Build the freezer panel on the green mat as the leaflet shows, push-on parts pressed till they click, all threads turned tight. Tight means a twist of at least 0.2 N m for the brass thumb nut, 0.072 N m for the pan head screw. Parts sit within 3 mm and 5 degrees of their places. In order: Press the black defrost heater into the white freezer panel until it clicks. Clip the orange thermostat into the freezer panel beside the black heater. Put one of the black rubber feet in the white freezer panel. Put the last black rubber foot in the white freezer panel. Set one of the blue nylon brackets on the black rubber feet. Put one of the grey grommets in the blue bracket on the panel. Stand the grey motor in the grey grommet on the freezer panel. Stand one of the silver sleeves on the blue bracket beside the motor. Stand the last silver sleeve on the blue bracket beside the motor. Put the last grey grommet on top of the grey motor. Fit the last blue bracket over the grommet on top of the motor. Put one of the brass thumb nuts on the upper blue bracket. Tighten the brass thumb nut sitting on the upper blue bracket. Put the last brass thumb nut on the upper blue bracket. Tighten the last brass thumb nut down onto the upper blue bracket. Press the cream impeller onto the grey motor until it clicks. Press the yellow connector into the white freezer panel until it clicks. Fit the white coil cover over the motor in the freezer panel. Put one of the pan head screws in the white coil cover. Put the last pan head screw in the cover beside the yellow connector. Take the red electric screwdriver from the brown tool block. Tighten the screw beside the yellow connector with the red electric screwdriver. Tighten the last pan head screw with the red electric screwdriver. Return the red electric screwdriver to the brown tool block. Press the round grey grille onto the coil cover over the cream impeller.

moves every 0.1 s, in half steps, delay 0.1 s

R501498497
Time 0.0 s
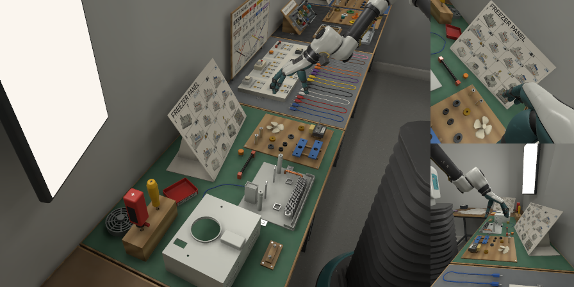C539 R564677540500600500401500511096t515488623i521606624m504606625r487607622l472604602e653586562

R501490497
R501476497e505484502
R501460497e503466501
R499452496e498452501
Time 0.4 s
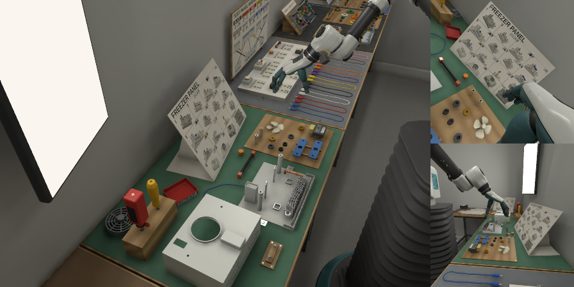C539 R564673540500600500401500511096t515488623i521606624m504606625r487607622l472604602e654582561

R501460497e498460501
R501478497
hold
hold
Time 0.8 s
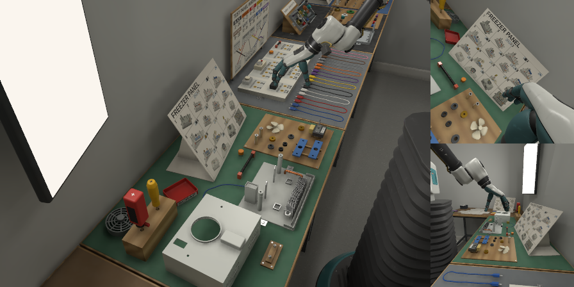C539 R564668540500600500401500511096t515488623i521606624m504606625r487607622l472604602e653576561

hold
hold
hold
hold
Ri501500500r500495501
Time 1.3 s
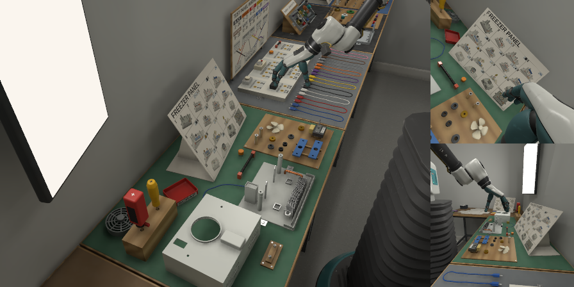C539 R564668540500600500401500511096t515488623i521606624m504606625r487607622l472604602e653577561

Rm501500500r500472499l501485506
Ri502500500m502500500r501440477l505454502
Rr502441452l507437478
Rr505465447l506452454
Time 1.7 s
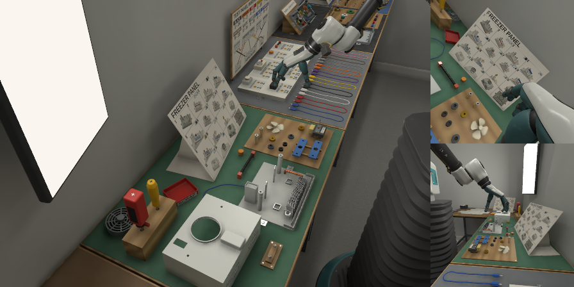C539 R564668540500600500401500511096t515488623i523605624m506606625r488548600l474559604e653577561

Rr503492467l505480457
Rr500499491l501498478
Rr500500498l501500496
Rr499500498l500501497 B499499502
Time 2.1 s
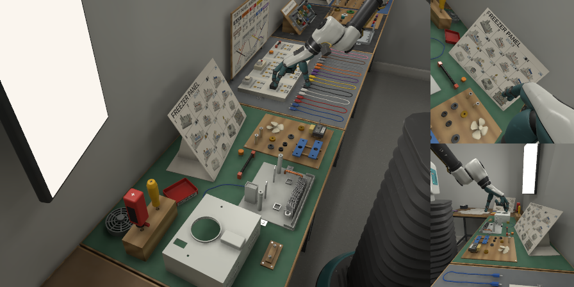C539 R564668540500600500401500511096t515488623i523606624m506606625r490540569l479538562e653577561

Rr500500498 B496497509
Rr500500498 B492492520
B487487533
B482482544
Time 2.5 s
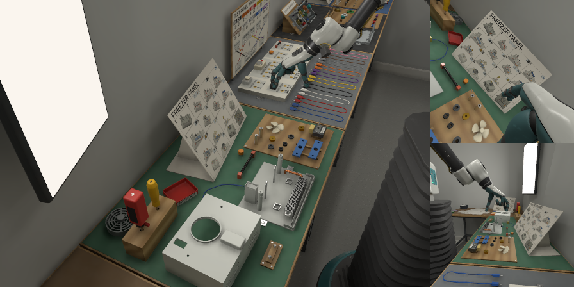C539 R562668536500600500400500506096t515488623i523606624m506606625r490540566l479539560e651577563

B478477555
B476473563
B473470571
B471469576
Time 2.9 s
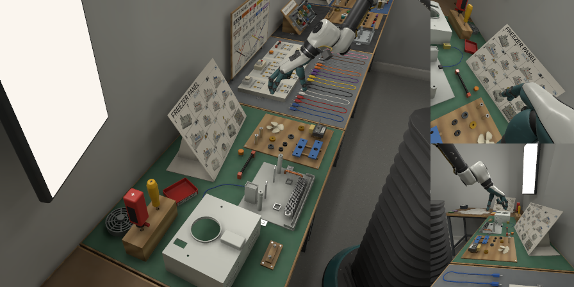C539 R558668526500600500401500489096t515488623i523606624m506606625r490540566l479539560e641577567

B470467579
B470467579
B470467578
B472469574
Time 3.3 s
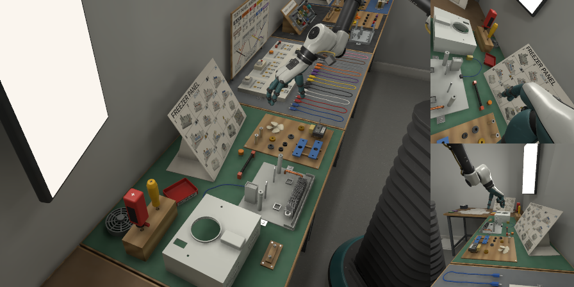C539 R556668511500600500406500467096t515488623i523606624m506606625r490540566l479539560e627577569

B473471570
B476475562
B479479553
B484483542
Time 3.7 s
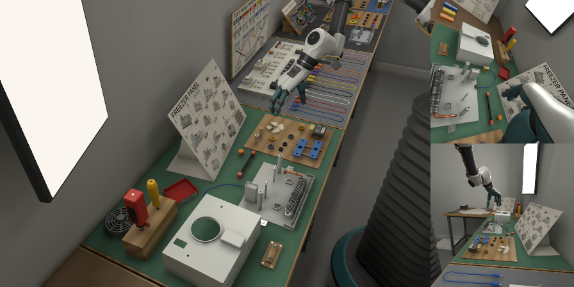C539 R556668499500600500413500451096t515488623i523606624m506606625r490540566l479539560e615577568

B488488530
B493493518
hold
hold
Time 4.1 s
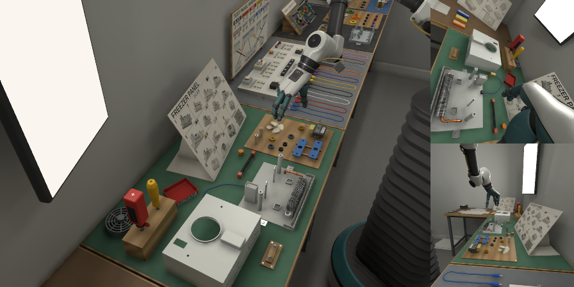C539 R557668495500600500416500445096t515488623i523606624m506606625r490540566l479539560e611576568

hold
hold
hold
hold
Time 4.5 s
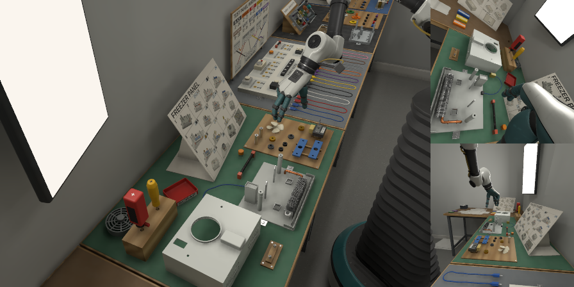C539 R557668495500600500416500445096t515488623i523606624m506606625r490540566l479539560e612577568

hold
hold
hold
hold
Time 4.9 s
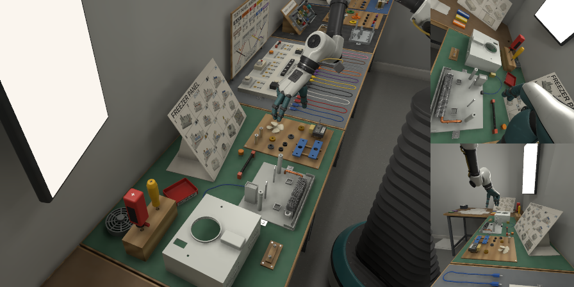C539 R557668495500600500416500445096t515488623i523606624m506606625r490540566l479539560e612577568

R500496500
R494492504499502502500
R486486510498506506500
R480482514497508508500
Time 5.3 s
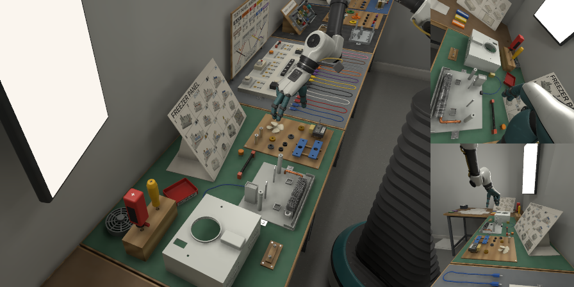C539 R555667496499600499415499447096t515488623i523606624m506606625r490540566l479539560e612578569

R474476519495510509500
R469472523494512511500
R462468529493516513500
R458466536493518513500
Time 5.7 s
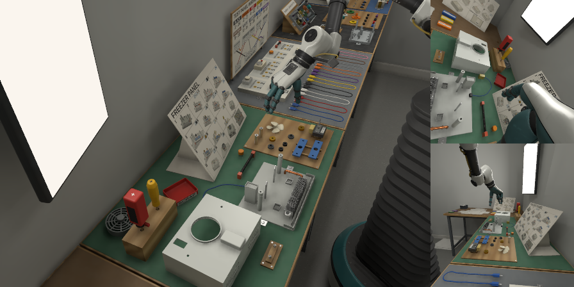C539 R549663500492600496412491454096t515488623i523606624m506606625r490540566l479539560e615582575

R458466542493522513500
R456466548491524514500
R456466552491524514500
R454466558489526513500
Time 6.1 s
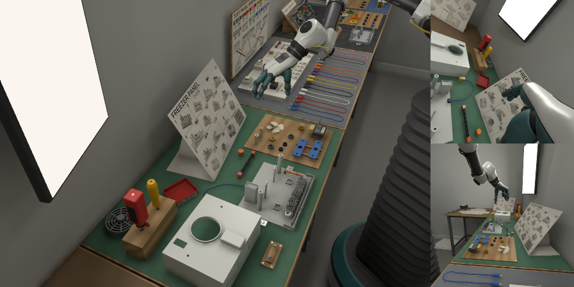C539 R540657509483598492407481468096t515488623i523606624m506606625r490540566l479539560e619591583

R458470559490528511500
R459476562488532511500
R464484560487532508500
R469492557485532505500
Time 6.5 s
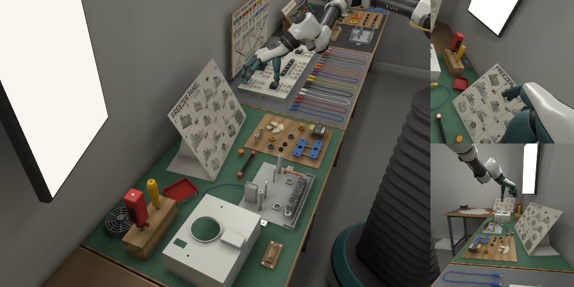C539 R531652521475596488404474489096t515488623i523606624m506606625r490540566l479539560e623606589

R473500554486532504500
R476508549485532501500e510608495
R479516541484530498500e506614483
R480522533484530497500
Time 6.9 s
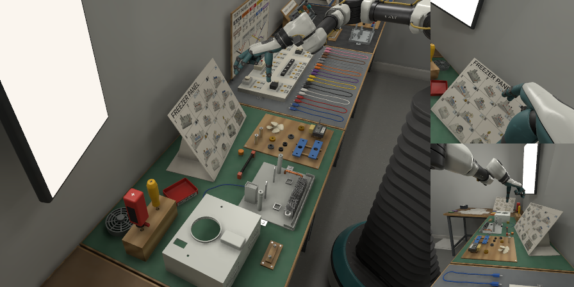C539 R526654531472594484404473511096t515488623i523606624m506606625r490540566l479539560e625626589

R477528528485528495500
R477534524487528493500
R474540519490526492500
R475544510493526491500
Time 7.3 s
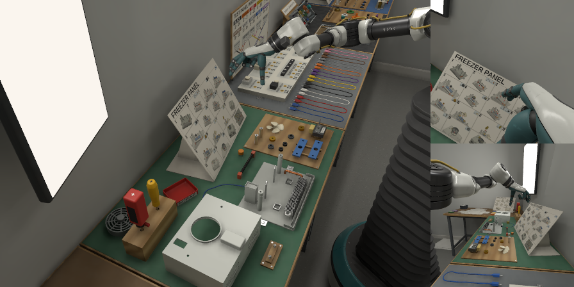C539 R522660536472594480407479531096t515488623i523606624m506606625r490540566l479539560e624645579

R475550504495524490500
R476552496498522489500
R477556486498520487500
R482556473502518484500
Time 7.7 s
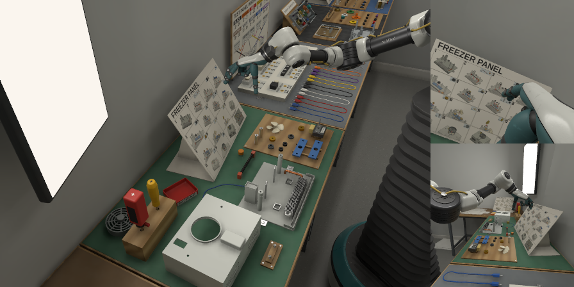C539 R517671536477595481411488545096t515488623i523606624m506606625r490540566l479539560e620659561

R489554458504514482500
R496550446505508480500
R500544434505504480500
R504536427505502480500
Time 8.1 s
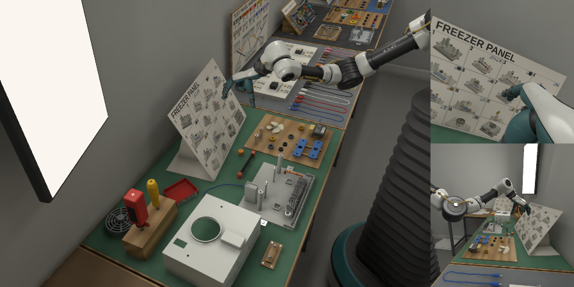C539 R515681527489598484414498550096t515488623i523606624m506606625r490540566l479539560e616664541

R509528420507500481500
R511522419507498481500
R514514418508496484500
R515508422507494486500
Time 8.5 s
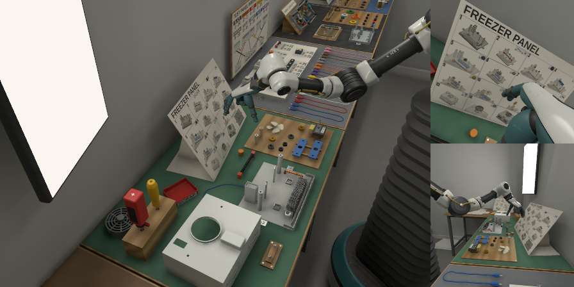C539 R517687512501599488413507550096t515488623i523606624m506606625r490540566l479539560e613664523

R517502428507494487500
R516498438504492489500
R515496446503494491500
R513496456505494493500
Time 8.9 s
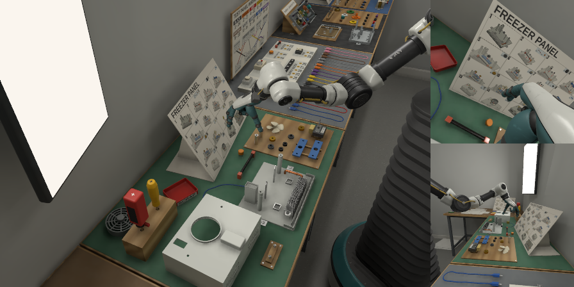C539 R520688499509599492412512546096t515488623i523606624m506606625r490540566l479539560e612661512

R512494466504496495500
R510494478
R506494489501498498500
hold
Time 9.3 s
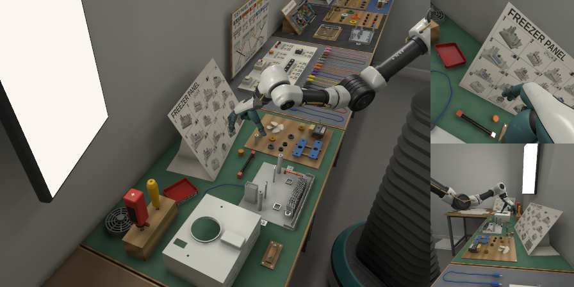C539 R521687495512599494411514544096t515488623i523606624m506606625r490540566l479539560e612660507

hold
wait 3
R505492498
R507492498
hold
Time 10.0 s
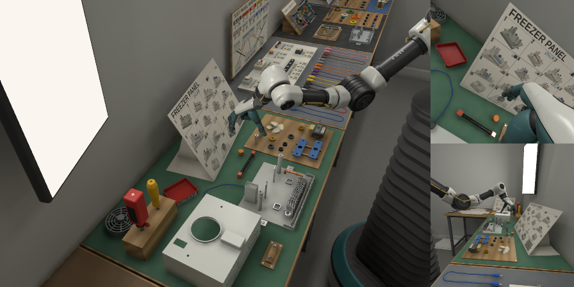C539 R521687494512599494411514544096t515488623i523606624m506606625r490540566l479539560e612660507

hold
hold
R502530501t500508501i500489501m500492500
R502568501t500512501i500485501m500488500
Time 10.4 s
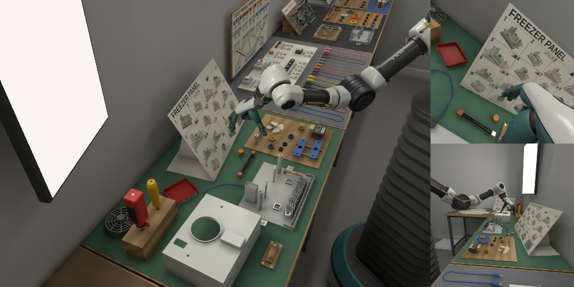C539 R521688495512599494411514544096t515489623i523603625m506605625r490540566l479539560e612660507

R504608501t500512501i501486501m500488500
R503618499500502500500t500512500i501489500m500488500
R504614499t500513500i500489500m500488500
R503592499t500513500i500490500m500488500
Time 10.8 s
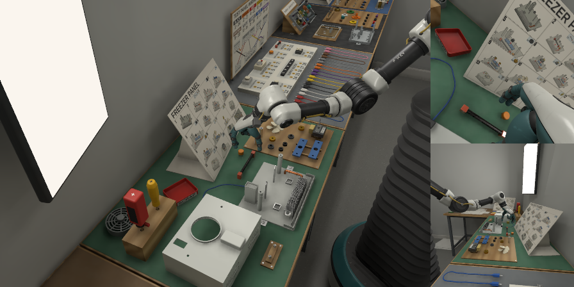C539 R522710495513599494412515545066t515506624i524585626m506588625r490540566l479539560e615664508

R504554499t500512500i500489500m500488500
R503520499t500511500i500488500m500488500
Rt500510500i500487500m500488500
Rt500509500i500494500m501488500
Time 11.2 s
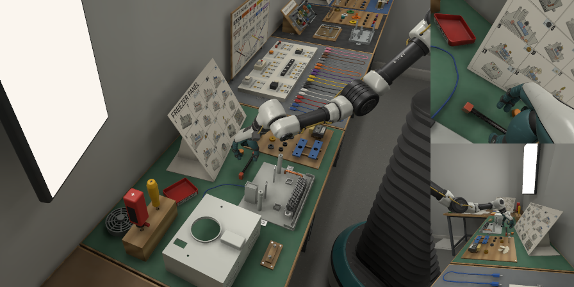C539 R522717495513599494412514545037t515520624i524571626m506573625r490540566l479539560e616665507

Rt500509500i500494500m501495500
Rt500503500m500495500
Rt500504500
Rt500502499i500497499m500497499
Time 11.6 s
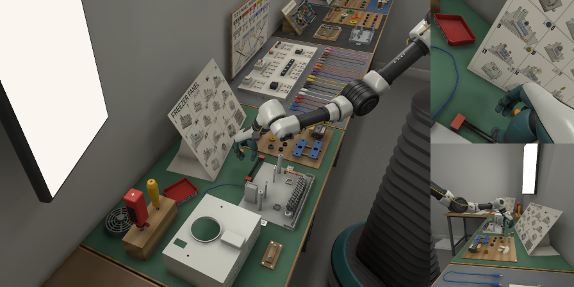C539 R522717495513599494412514545024t515526624i524565626m506566626r490540566l479539560e616665507

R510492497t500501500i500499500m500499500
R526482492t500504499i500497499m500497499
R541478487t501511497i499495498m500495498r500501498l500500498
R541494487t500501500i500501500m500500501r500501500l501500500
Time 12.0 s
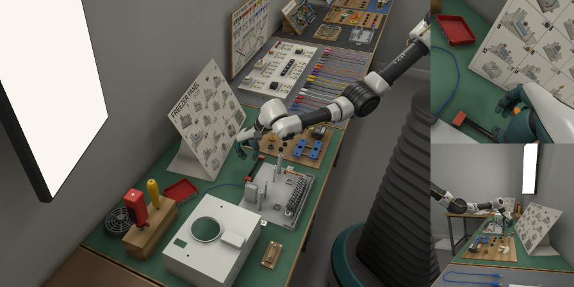C539 R525715493512599494412514545015t515532623i524561625m506562624r490540566l479539559e619668508

R529510491m500502501r500500501
R515514495l500500501
hold
hold
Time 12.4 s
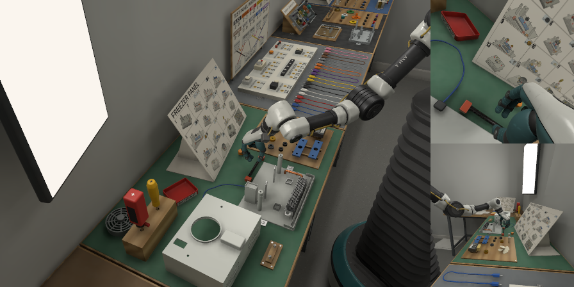C539 R528717492513599494412514545020t515530624i524564625m506564625r490540566l479539559e622670508

hold
R507508498500502500500
R512524496
R512534496500502500500
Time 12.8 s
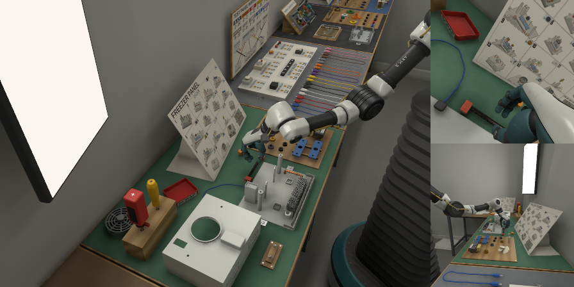C539 R529720492513599494412514545020t515530624i524564625m506564625r490540566l479539559e622671508

R508532496
R504526499
R503518499
R502508501
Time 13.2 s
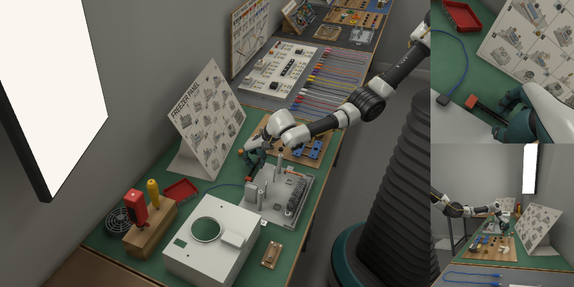C539 R530725491513599493412514546020t515530624i524564625m506564625r490540566l479539559e623671507

hold
hold
hold
Rt500505500i500495500m500495500
hold
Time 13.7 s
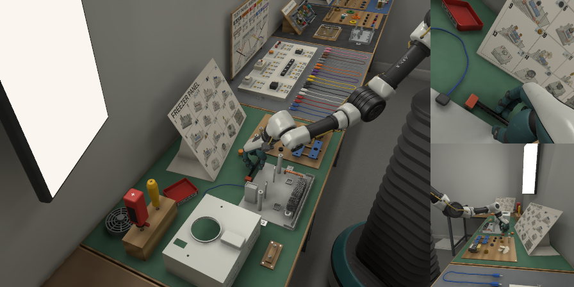C539 R530726492513599493412514546019t515530624i524564625m506564625r490540566l479539559e623671507

Ri500495500m500495500
Rt500504500i500495500m500494500
Rt500503500i500495500m500495500
Rt500503500i500494500m500494500
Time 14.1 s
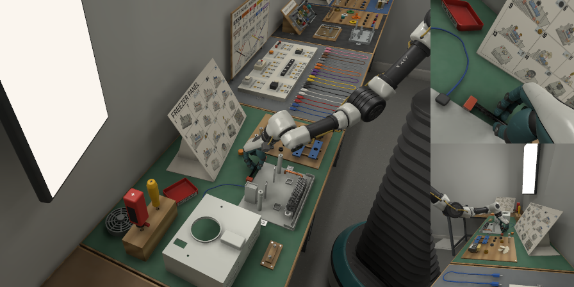C539 R530726492513599493412514546006t515536624i524557626m506556626r490540566l479539559e623671507

Rt500504501i500494500m500494500
Rt500504501i500495500
Rt500500499i499498499m500499499
Rt500505497i499497498m500498498r500500499l500500499
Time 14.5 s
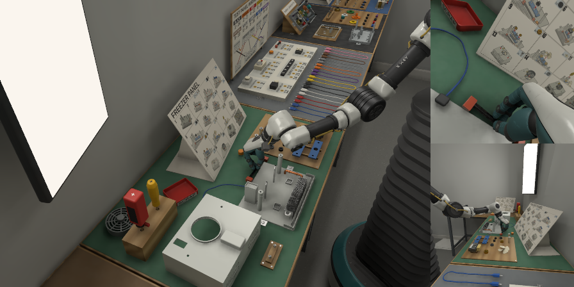C539 R530726492512599493412514546000t515538625i524553626m506552626r490540566l479539559e623671507

Rt501507497i499497498m500497498r500500497l501500497
hold
Ri499497499r500500497
Rr500500497l500500498
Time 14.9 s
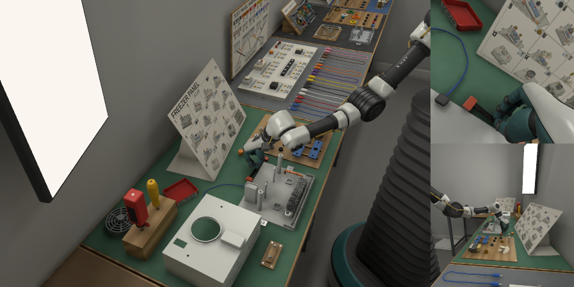C539 R530726492512599493412514546000t516541623i524551625m507552625r490540563l479539557e623671507

Rt500503499l500500498
Rr500500497l500500498
R503478497502500501500r500500497l500501498
R502444494501500503500
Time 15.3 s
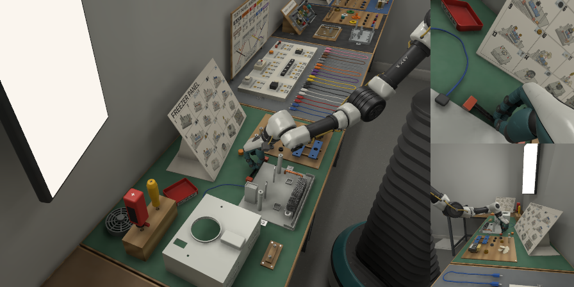C539 R530725492513599494412514546000t515541623i523551625m507552625r491540560l479540554e623671507

R491410478501498504500r499501498l500501498
R476394453501496504500t500504499m499497499
R465394426502494505500r500501499l500501499
R464406405502494505500r500502499
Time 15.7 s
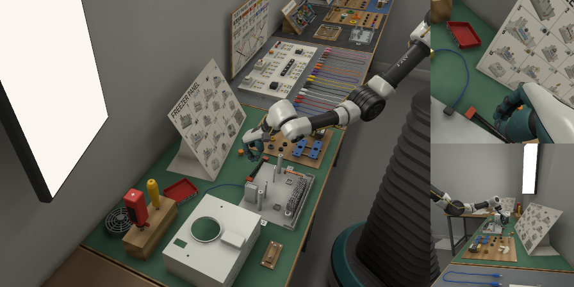C539 R526708484510599494411511544000t515541623i523551625m506550625r490541558l478541552e619666501

R492426402502494507500
R541446408502496511500i500497500
R590478426502500511500t500501500i500498500m500499500
R617514439503502510500m500499499r500500501l500500501
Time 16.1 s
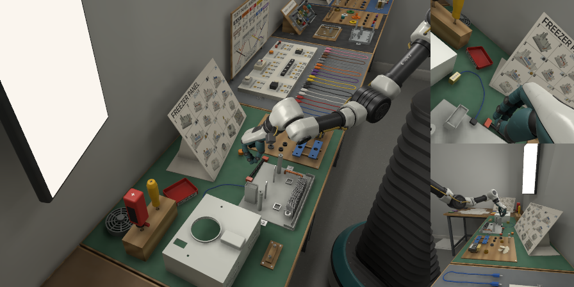C539 R530697466504600496409505542000t515541624i524550625m506550625r490542557l478541552e623664490

R615550456502504507500t500502499m500498499r500499502l501499502
R604584464501504504500
R574596475501504504500r500500502
R546600484501502504500r500500501l500500501
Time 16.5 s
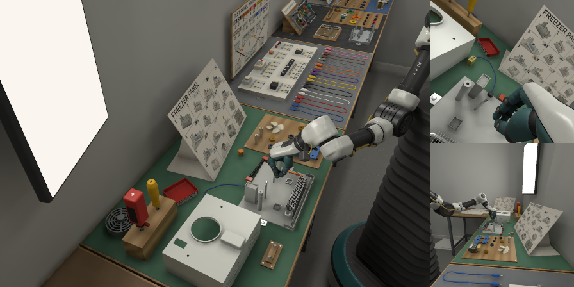C539 R549711459500600497410501544000t515540624i524550625m506550625r490541560l479540554e641675487

R521574495
R509540499
hold
hold
